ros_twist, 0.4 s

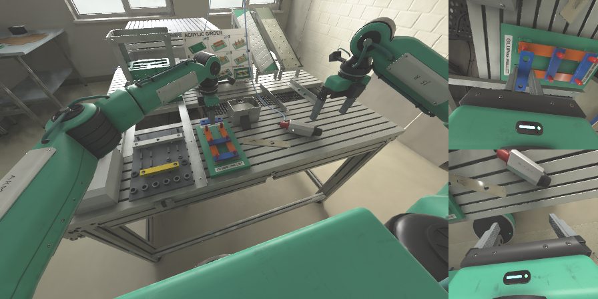R 449 -492 181, 0 -1 -100, 0 -100 1, 110. L 658 -135 88, -2 -1 -100, -100 2 2, 25. Camera 131 -27 483, 65 -20 -74, -30 -95 0

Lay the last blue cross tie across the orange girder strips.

right_twist: {linear: {x: 0.000, y: 0.001, z: 0.000}, angular: {x: 0.00, y: 0.00, z: 0.00}}
right_gripper: {position: 0.110}
left_twist: {linear: {x: 0.004, y: -0.019, z: -0.018}, angular: {x: 0.00, y: 0.00, z: 0.00}}
left_gripper: {position: 0.001}
